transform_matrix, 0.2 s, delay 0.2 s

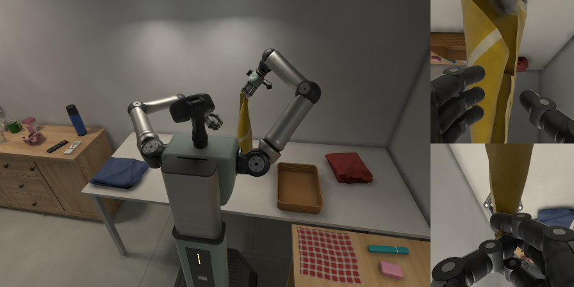R 550 -135 509, 13 54 -83, -99 12 -8, 0, tips 0 5 139, 23 -1 142, 0 14 151, -23 -10 141. L 587 36 273, -12 -83 -55, 99 -15 0, 34, tips 0 27 145, 23 -25 146, 0 -25 146, -23 -26 146. Base. Camera -757 -271 1108, 79 20 -58, 20 -98 -7
right matrix: -0.055 -0.990 0.131 0.550 -0.833 0.118 0.540 -0.135 -0.550 -0.079 -0.832 0.509; gripper: 0.000; thumb: 0.000 0.005 0.139; index: 0.023 -0.001 0.142; middle: 0.000 0.014 0.151; ring: -0.023 -0.010 0.141
left matrix: 0.081 0.989 -0.125 0.587 0.544 -0.149 -0.826 0.036 -0.835 -0.001 -0.550 0.273; gripper: 0.034; thumb: 0.000 0.027 0.145; index: 0.023 -0.025 0.146; middle: 0.000 -0.025 0.146; ring: -0.023 -0.026 0.146
base: 0.000 0.000 0.000

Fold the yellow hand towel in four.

right matrix: -0.055 -0.990 0.130 0.550 -0.833 0.118 0.540 -0.135 -0.550 -0.079 -0.831 0.509; thumb: 0.000 0.015 0.133; middle: 0.000 -0.012 0.139
left matrix: 0.095 0.981 -0.170 0.605 0.459 -0.195 -0.867 -0.018 -0.883 0.004 -0.469 0.285; gripper: 0.030; thumb: 0.000 0.026 0.145; index: 0.023 -0.024 0.147; middle: 0.000 -0.024 0.146; ring: -0.023 -0.024 0.146
